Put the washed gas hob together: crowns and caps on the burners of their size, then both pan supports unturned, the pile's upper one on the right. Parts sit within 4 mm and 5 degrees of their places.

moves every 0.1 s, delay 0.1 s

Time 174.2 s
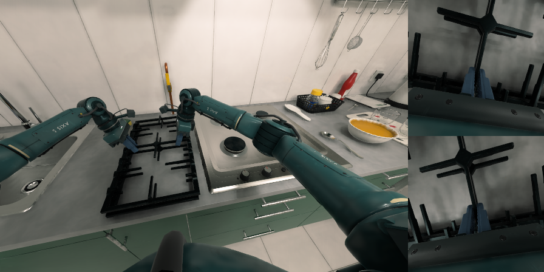C537 R474599368470595494482500598008e548554323 L432600359537593507519499402008e394553282 E489538

R508466501500499501500 L509465502
R522466503500499502500 L522461503501499502500
R535469506500499503500 L535466506501499503500
R544479508500499502500 L544478509
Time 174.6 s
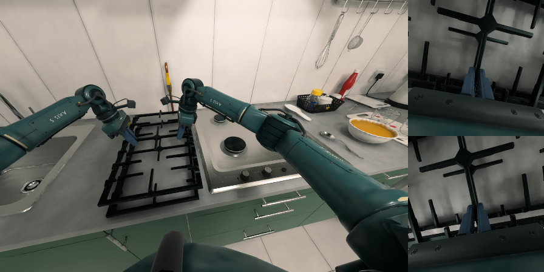C537 R478589369468595494482500598008e552551324 L436590360535594506519499402008e396548285 E489538

R543489508 L543489508
R531495505 L531497505
R519495503 L519496503
R509494500 L508496501
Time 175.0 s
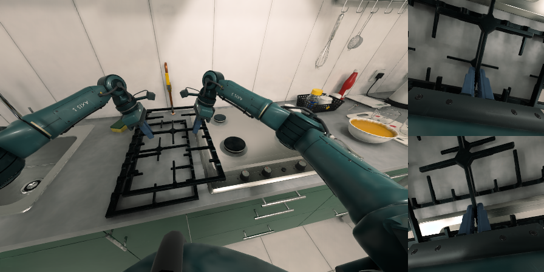C537 R495586372467594493481500598008e565550323 L453585363533594506520500402008e405546291 E489538

hold
R501495498
hold
hold
B500498500
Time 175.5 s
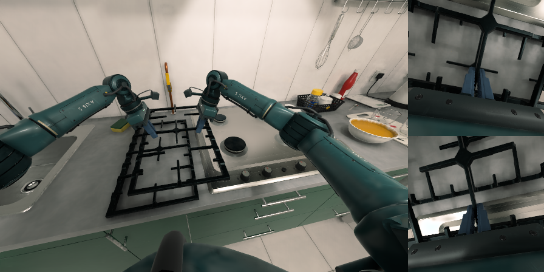C537 R496585373467594494482500598008e566550324 L454585363533594506519500402008e406546292 E489538

B500496500
L501496499 B500494500
B500491500
B500488500
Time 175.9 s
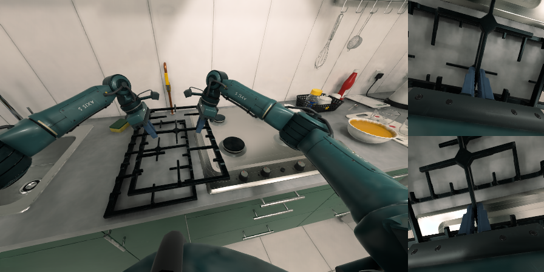C537 R497585373467594494482500598008e566550323 L454585363533594506519500402008e405546292 E489538

B500486500
B500483500
B500481500
B500478500
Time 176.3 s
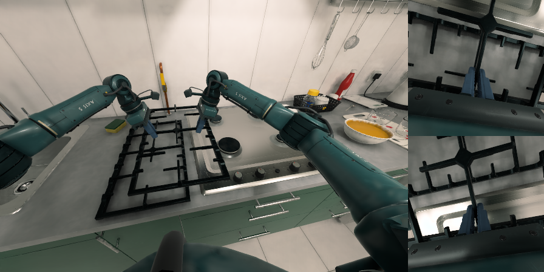C537 R497585373467594494482500598008e566550324 L454585363533594506519500402008e406546292 E489538

B500476500
B500474500
B499472500
B499470500
